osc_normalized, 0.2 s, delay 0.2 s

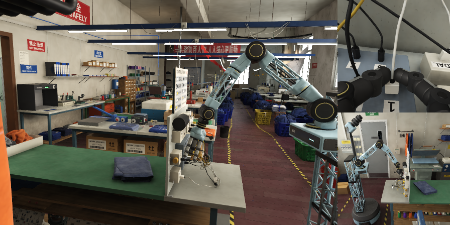R 790 -98 211, 31 -3 -95, 10 99 0, 1, tips 0 -16 175, 30 111 168, 0 9 177, -30 112 168. Base. Camera 876 1412 702, 4 -99 -15, -100 -5 3

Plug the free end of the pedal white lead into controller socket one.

[0.017, -0.003, 0.003, 0.000, 0.000, 0.000, 1.00, 0.000, 0.000, 0.000, 0.000, 0.000, 0.000, 0.000, 0.000, 0.000, 0.000, 0.007, -0.006, 0.000, 0.000, 0.000]
